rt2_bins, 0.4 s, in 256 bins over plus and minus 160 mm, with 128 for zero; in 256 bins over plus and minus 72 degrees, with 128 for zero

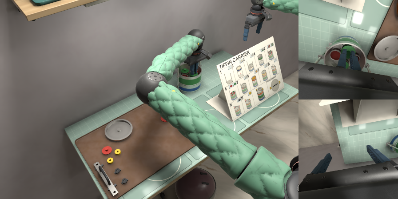R 732 -519 241, 0 0 -100, 1 100 0, 110. L 823 -155 123, 0 0 -100, 7 100 0, 12. Base. Camera 65 690 946, 61 -42 -67, -62 -78 -8

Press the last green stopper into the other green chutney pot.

0 128 128 128 128 128 128 0 129 126 112 128 128 128 255 128 128 128
